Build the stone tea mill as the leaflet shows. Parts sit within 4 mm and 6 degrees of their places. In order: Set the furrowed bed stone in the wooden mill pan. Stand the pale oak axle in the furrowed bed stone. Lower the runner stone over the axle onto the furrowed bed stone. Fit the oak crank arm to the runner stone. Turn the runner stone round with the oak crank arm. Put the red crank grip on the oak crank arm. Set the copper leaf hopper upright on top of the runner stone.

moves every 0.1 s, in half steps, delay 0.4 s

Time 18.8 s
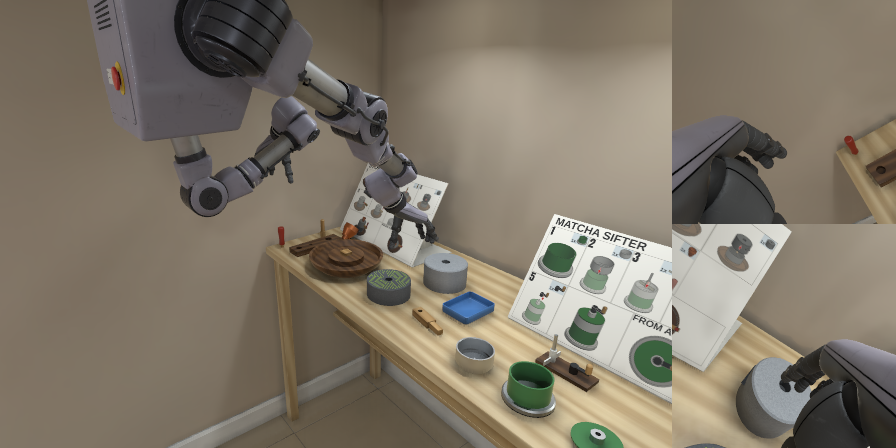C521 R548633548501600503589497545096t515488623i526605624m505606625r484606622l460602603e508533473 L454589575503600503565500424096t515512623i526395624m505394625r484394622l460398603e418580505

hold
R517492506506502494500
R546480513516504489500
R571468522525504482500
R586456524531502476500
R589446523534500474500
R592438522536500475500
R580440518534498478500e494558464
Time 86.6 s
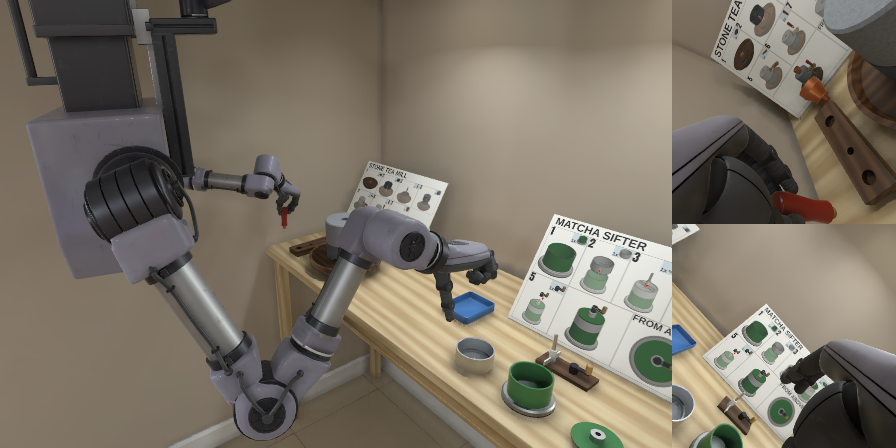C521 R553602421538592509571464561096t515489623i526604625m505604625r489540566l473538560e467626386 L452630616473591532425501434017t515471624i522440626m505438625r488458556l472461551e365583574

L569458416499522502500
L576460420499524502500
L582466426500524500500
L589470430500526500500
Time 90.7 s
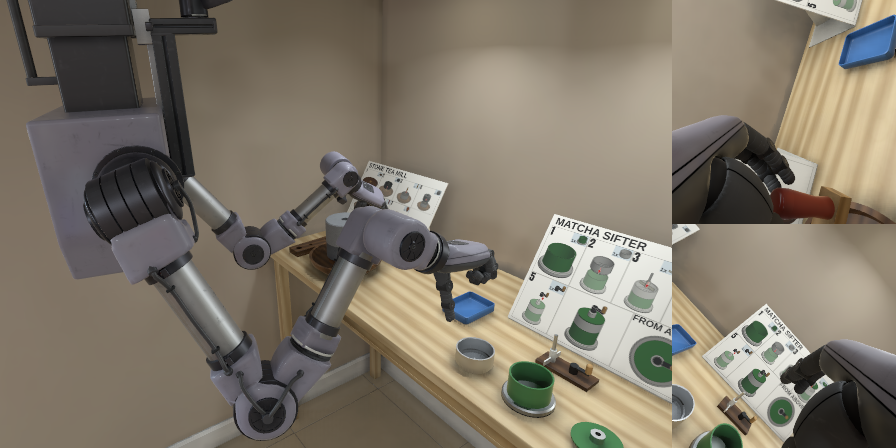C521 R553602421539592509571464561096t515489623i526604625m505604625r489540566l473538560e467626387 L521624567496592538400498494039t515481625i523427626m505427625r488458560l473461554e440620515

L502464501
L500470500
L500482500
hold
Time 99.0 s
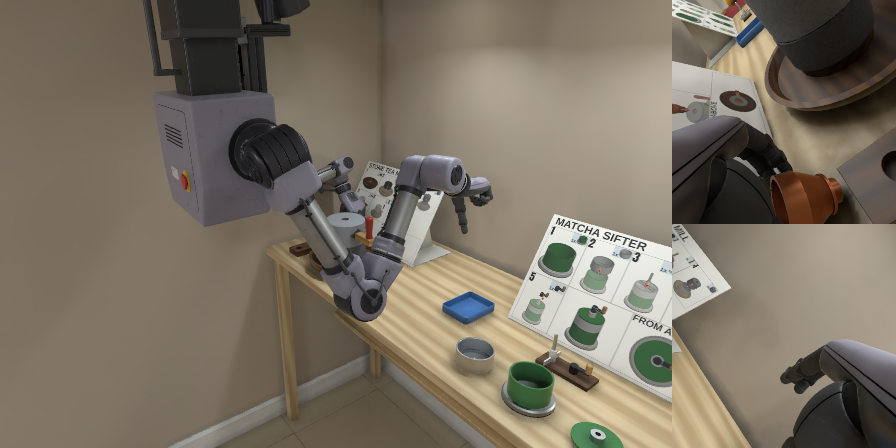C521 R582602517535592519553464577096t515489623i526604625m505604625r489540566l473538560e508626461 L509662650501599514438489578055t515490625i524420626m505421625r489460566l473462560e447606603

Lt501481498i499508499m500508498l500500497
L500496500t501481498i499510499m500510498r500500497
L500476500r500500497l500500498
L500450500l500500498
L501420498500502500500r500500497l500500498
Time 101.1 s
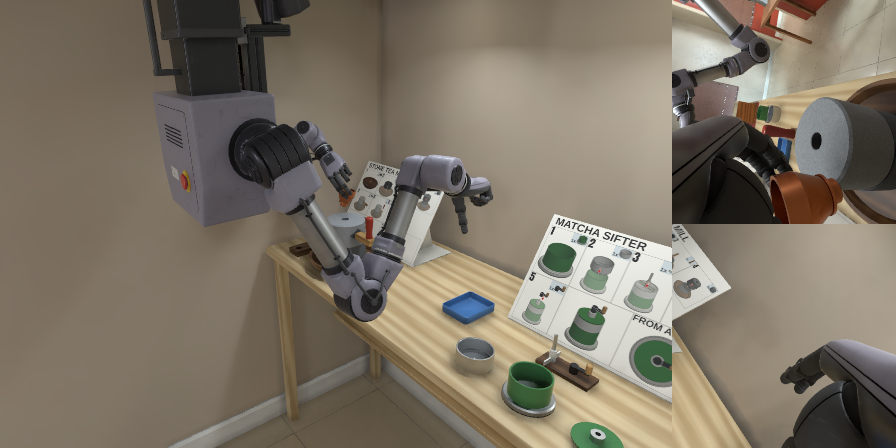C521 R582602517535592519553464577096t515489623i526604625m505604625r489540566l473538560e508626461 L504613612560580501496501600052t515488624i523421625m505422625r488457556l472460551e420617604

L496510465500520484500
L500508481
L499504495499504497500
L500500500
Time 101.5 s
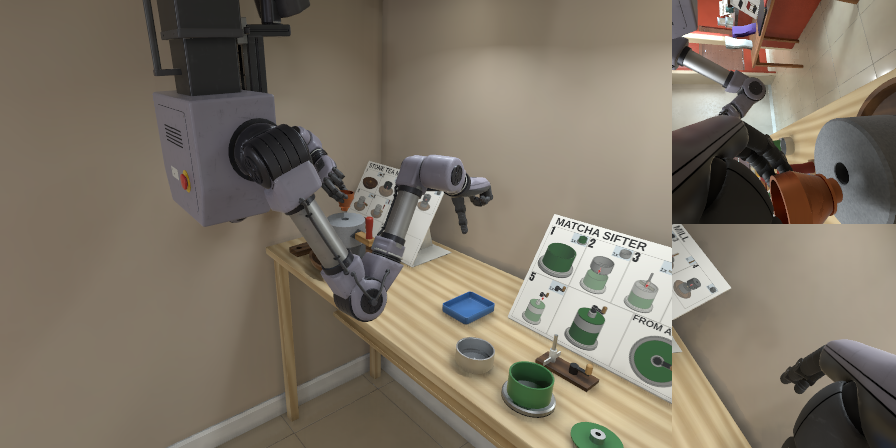C521 R582602517535592519553464577096t515489623i526604625m505604625r489540566l473538560e508626461 L502612597575565487520497598052t515488624i523421625m505422625r488457556l472460551e412620601

hold
L500500500
L498514499501500498500
L498526499505500496500
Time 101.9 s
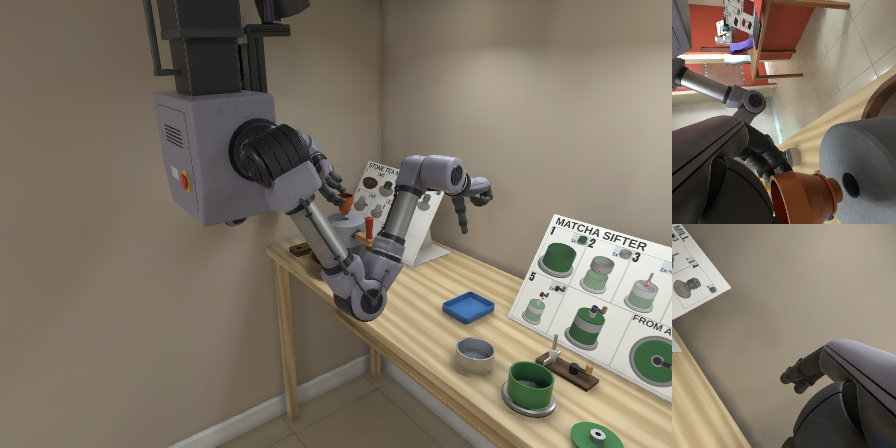C521 R582602517535592519553464577096t515489623i526604625m505604625r489540566l473538560e508626461 L502614593577561482527496596052t515488624i523421625m505422625r488457556l472460551e411622598

L499526497
L498520499
L499518502
L499520502
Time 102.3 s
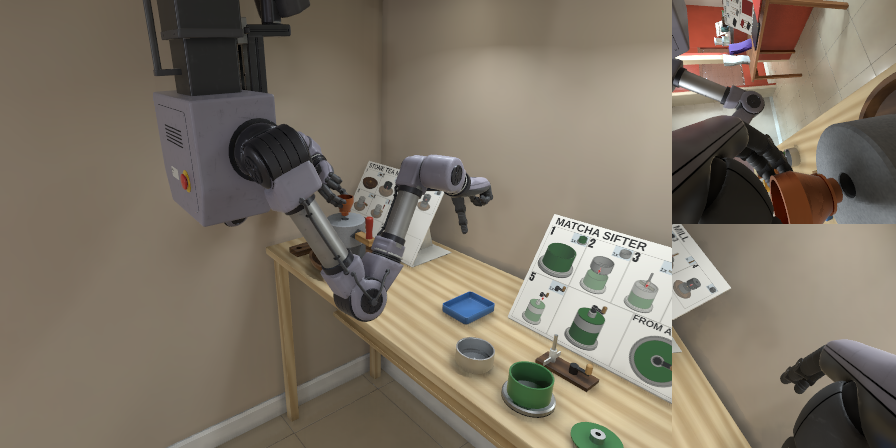C521 R582602517535592519553464577096t515489623i526604625m505604625r489540566l473538560e508626461 L502615593577561482527495596052t515488624i523421625m505422625r488457556l472460551e410622598

L500514500t502481497
hold
L500500500
hold
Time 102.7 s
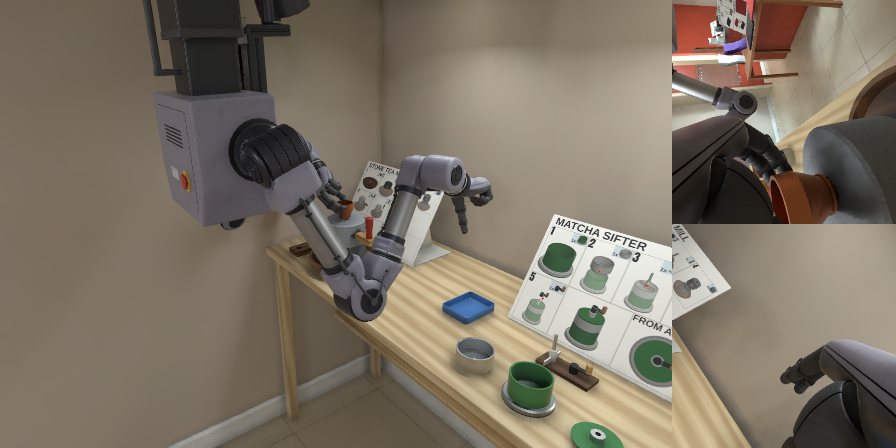C521 R582602517535592519553464577096t515489623i526604625m505604625r489540566l473538560e508626461 L501620593578560483527493596052t515488624i523421625m505422625r488457556l472460551e409624595

hold
hold
Lt501491499i500505499m500505499
Lt500501500i500501500m500501500
Li500499500m500499500
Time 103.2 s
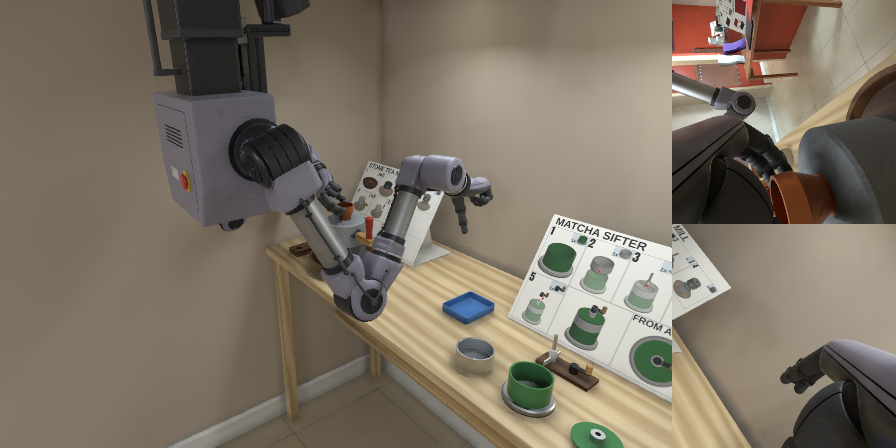C521 R582602517535592519553464577096t515489623i526604625m505604625r489540566l473538560e508626461 L502621593578560483527493596052t515488624i523421625m505422625r488457556l472460551e409624594

hold
Lt500499500i500499500m500499500
Lt500501500i500499500m500499500
Lt500504500i501494500m500494500
Lt500508500i501491500m500490500r500502504l500501504
Li501491500m500490500r500503506l501503505
Lt500504500r500502507l501502506
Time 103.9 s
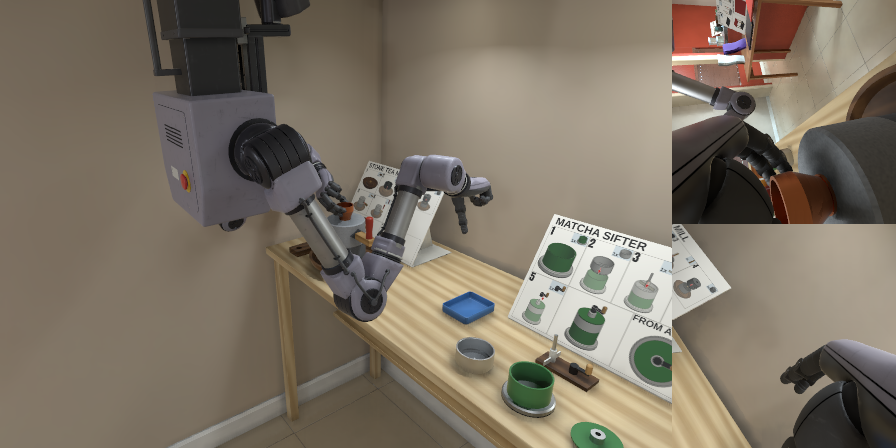C521 R582602517535592519553464577096t515489623i526604625m505604625r489540566l473538560e508626461 L501621593578560483527493596056t515490624i524420625m505420625r488457556l472460551e409624594

Lr500501506l500501505
Lr500501504
L500486500r500501503l500500502
L500464500
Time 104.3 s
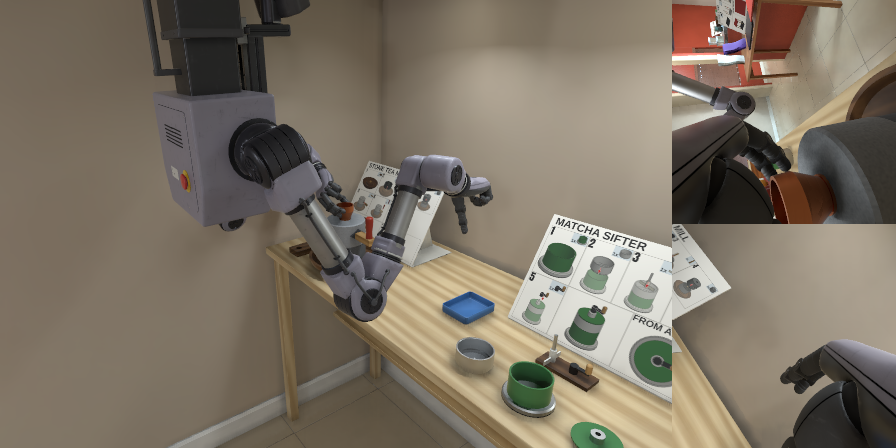C521 R582602517535592519553464577096t515489623i526604625m505604625r489540566l473538560e508626461 L501621593578560483527493596071t515497624i524411625m505411625r488459559l473461554e409624594

L500440500r500500501
L502422501
L502408501
L500406500
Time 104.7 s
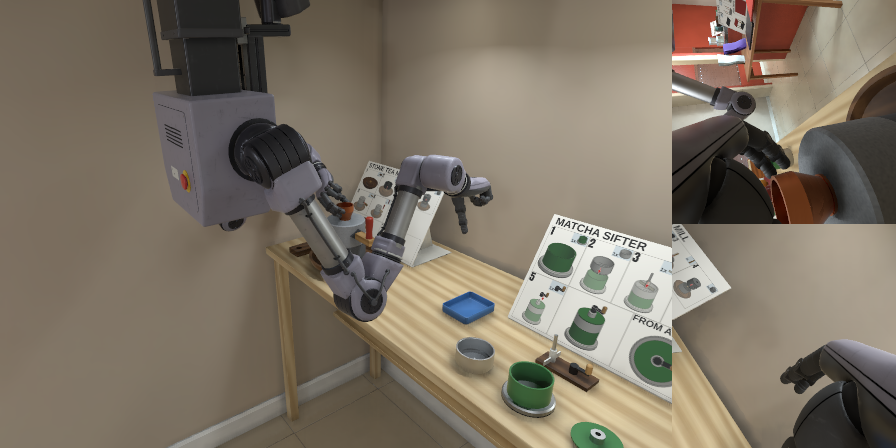C521 R582602517535592519553464577096t515489623i526604625m505604625r489540566l473538560e508626461 L501620593578560483526493596074t515498624i525409625m505409625r489460565l473462559e409624594

L500418500
L500436500500500500500
L500460500
L500482500
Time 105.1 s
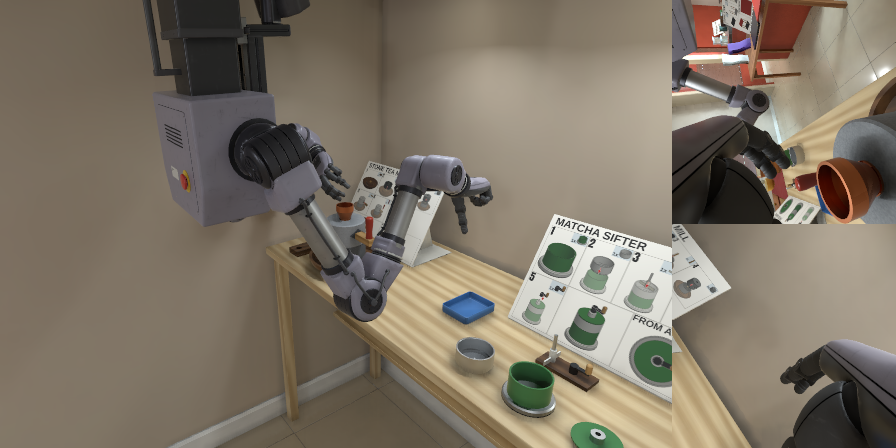C521 R582602517535592519553464577096t515489623i526604625m505604625r489540566l473538560e508626461 L502605593578560483526493596074t515498624i525409625m505409625r489460566l473462559e412618603

hold
hold
hold
hold
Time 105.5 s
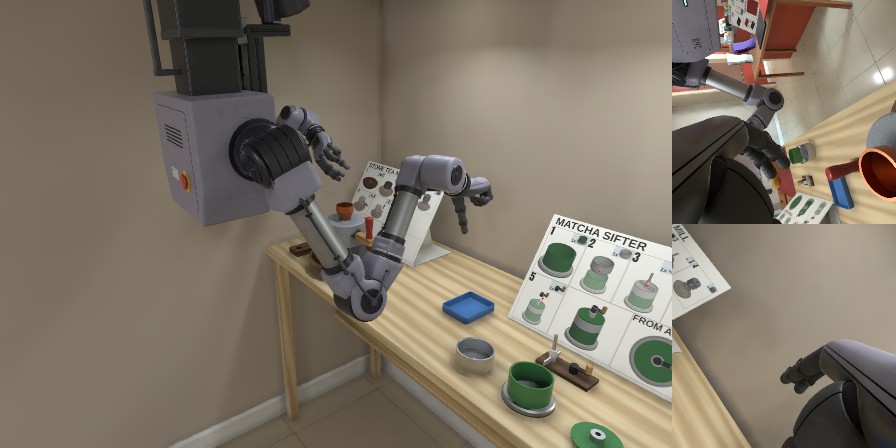C521 R582602517535592519553464577096t515489623i526604625m505604625r489540566l473538560e508626461 L501591593578561483526493596074t515498624i525409625m505409625r489460566l473462559e416612610

hold
hold
hold
hold
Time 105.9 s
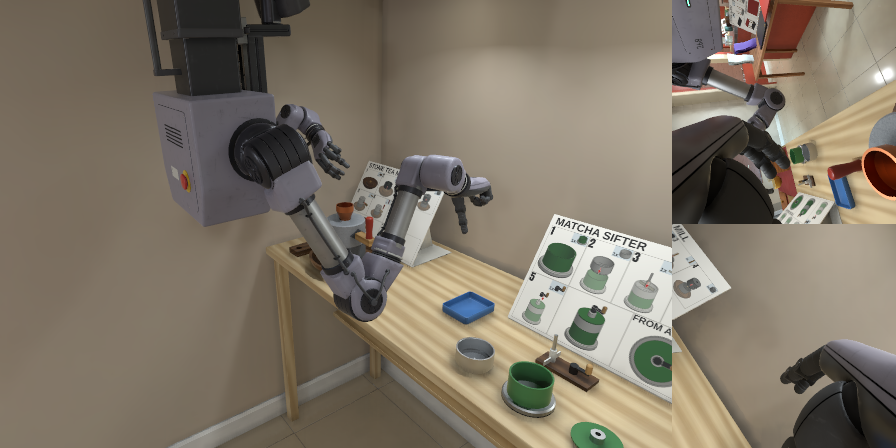C521 R582602517535592519553464577096t515489623i526604625m505604625r489540566l473538560e508626461 L501590593578560483526493596074t515498624i525409625m505409625r489460566l473462559e417612610

hold
hold
hold
hold
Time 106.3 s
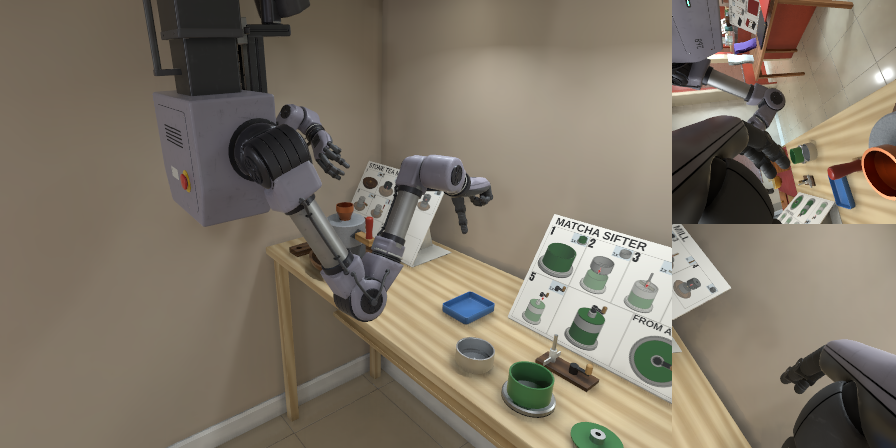C521 R582602517535592519553464577096t515489623i526604625m505604625r489540566l473538560e508626461 L501590593578560483526493596074t515498624i525409625m505409625r489460566l473462559e417612610

done
